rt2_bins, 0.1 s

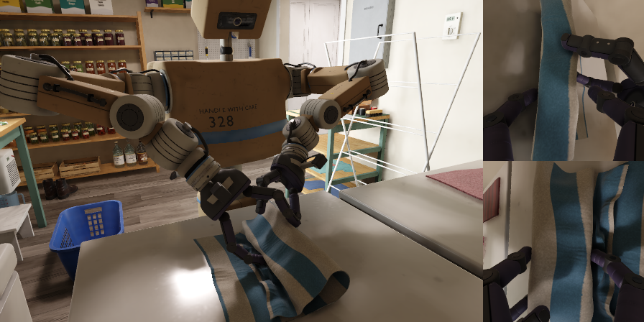R 522 -175 49, 51 52 -68, -12 -74 -66, 68, tips 0 -45 146, 0 40 146. L 472 -139 53, 52 -70 -50, -11 -63 77, 60, tips 0 38 146, 0 -38 146. Base. Camera 889 -436 332, -83 46 -30, 49 87 -3

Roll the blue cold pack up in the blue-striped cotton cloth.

0 128 128 128 128 128 128 147 128 128 128 128 128 128 128 128 128 128 128 128 154 128 122 128 128 134 128 128 128 128
